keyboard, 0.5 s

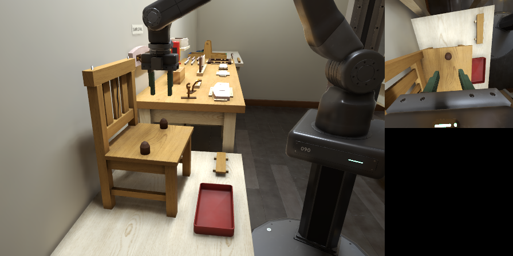R -100 205 849, 0 100 0, 99 0 -17, 47. Base. Camera 531, 0 37 93, 100 -1 0

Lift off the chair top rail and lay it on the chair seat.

> a42 r95 s38
